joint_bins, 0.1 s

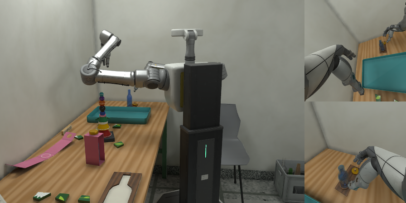R joints 83 17 -63 58 -138 62 -81, 798 139 961, 22 48 -85, 91 -42 0, 70, tips 11 7 134, 25 94 136, 7 94 135, -11 43 71. L joints 46 85 -3 121 85 -98 44, 539 427 1218, 0 0 -100, -100 0 0, 104, tips 9 10 133, 26 -112 135, 6 -113 135, -11 -44 72. Torso joints 683. Base. Camera -1552 833 1494, 91 -33 -26, -34 -94 -1

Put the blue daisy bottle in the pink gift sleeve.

127 121 127 117 126 122 127 152 128 128 128 128 128 128 128 127 128 128 128 128 128 128 128 128 128 128 128 255 128 128 128 128 128 128 128 128 128 128 128 128 128 128 128 128
